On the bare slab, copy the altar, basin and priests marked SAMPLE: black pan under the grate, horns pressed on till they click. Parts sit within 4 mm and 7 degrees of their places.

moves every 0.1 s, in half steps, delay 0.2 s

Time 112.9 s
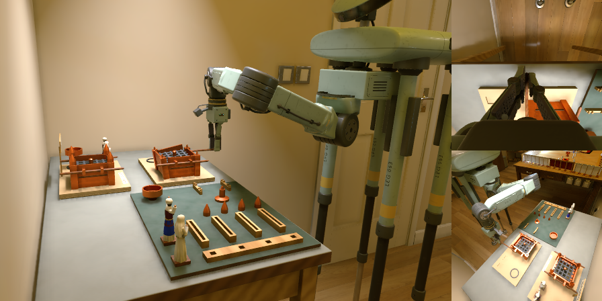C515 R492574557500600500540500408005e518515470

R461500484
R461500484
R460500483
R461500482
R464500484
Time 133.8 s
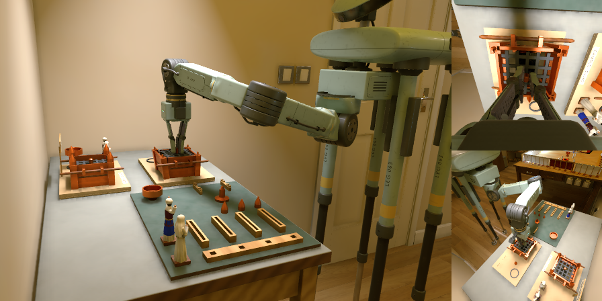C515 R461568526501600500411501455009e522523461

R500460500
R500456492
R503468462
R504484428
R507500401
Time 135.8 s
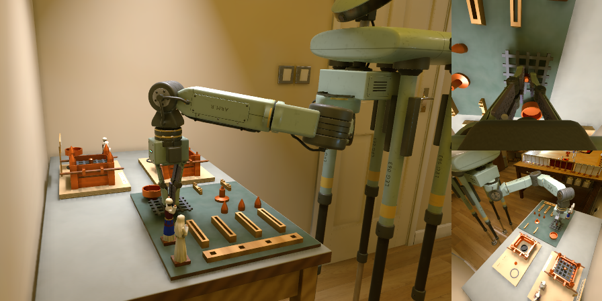C515 R467581449501600500411501454009e555531437

R501510501
R501508501
R500504500
hold
hold
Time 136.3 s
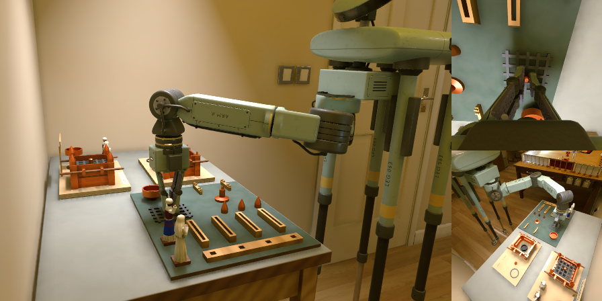C515 R468585449501600500411501454009e556533436

R500502500500500500513
hold
hold
hold
hold
hold
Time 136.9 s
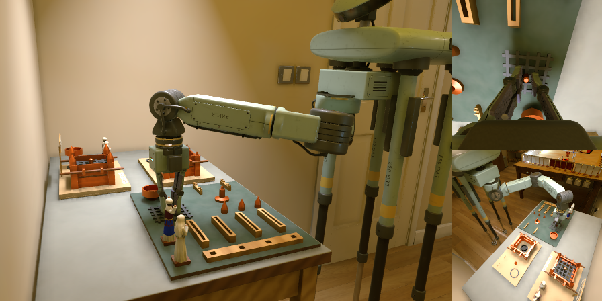C515 R467585449501600500411500454021e556533436

R500490500
R500474500
R497450508
R495426521
R490424548500500500508
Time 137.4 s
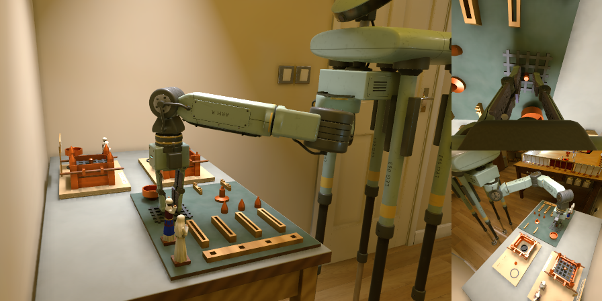C515 R467583449501600500411500454022e556532436

R480438584500502500500
R473458612
R471478622500504500500
R471490628
R470496626500504500500
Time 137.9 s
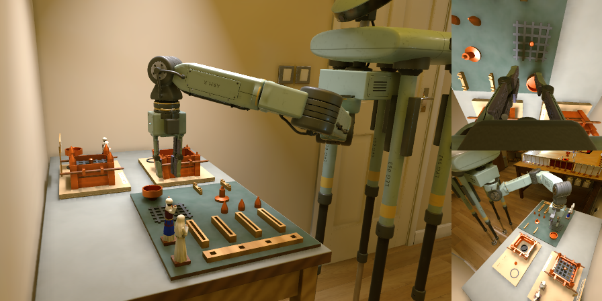C515 R463566466500600500411500455030e548523442

R470498623
R468498628503502500500
R470500621503502500500
R475504608501504501500
R480508587
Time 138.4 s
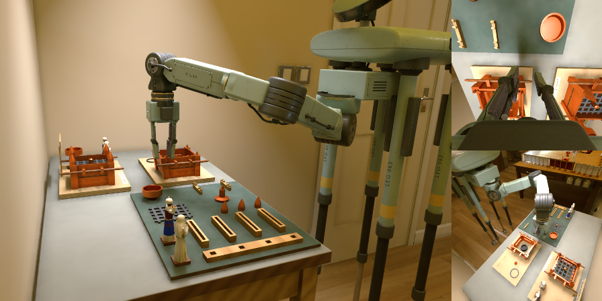C515 R455564500501600500410500457030e531519454

R486510559
R493508531
R497504511
hold
hold
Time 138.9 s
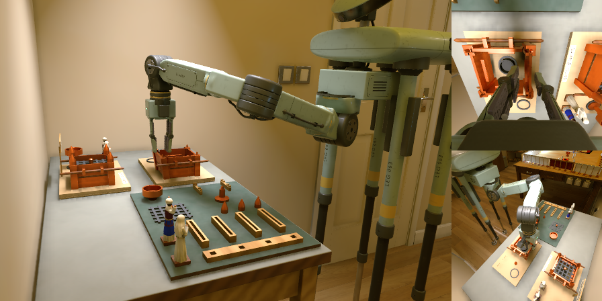C515 R450566520500600500409500459030e520519465

R501510499
R503520500
R504522502
R506516503
R507508502
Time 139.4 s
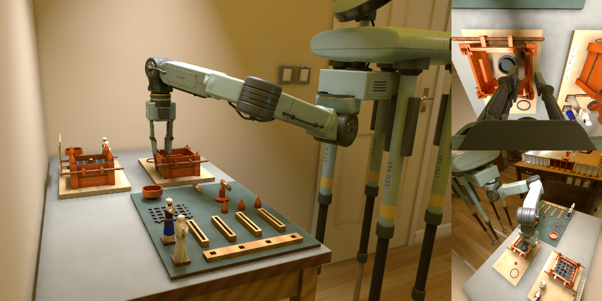C515 R450568520500600500409500459030e520520465

R508502503
R510500505
R510498505
R508498503
R507500502
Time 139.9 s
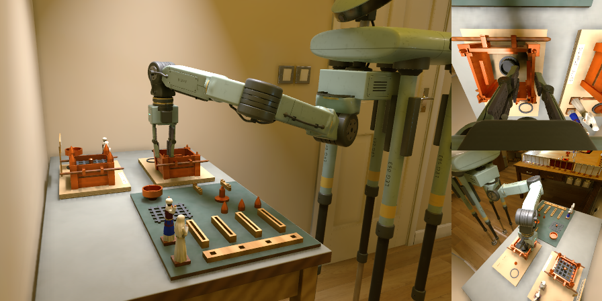C515 R452570521500600500409500459030e521521464

R504500502
hold
hold
hold
R497496500
R496492498
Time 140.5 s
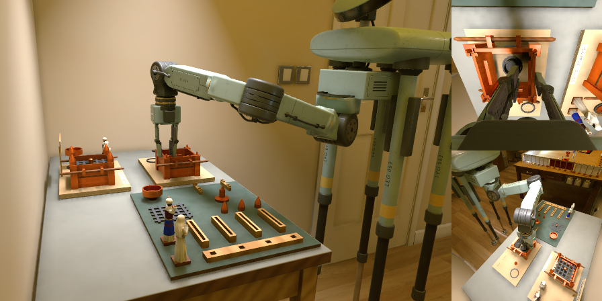C515 R453570522500600500409500459030e521521463

R496480498
R499466499
R503444503500506500500
R508428509499514501490
R522448523497538506500
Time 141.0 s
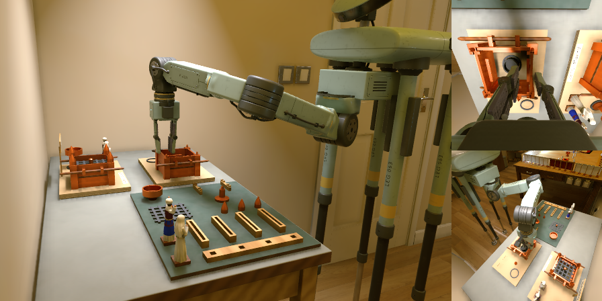C515 R453566522500600500409500459030e521519464

R534476539494564508500
R541500547491576508500
R541510550490580510500
R542514548488580508500
R542514548487578507500e488514505
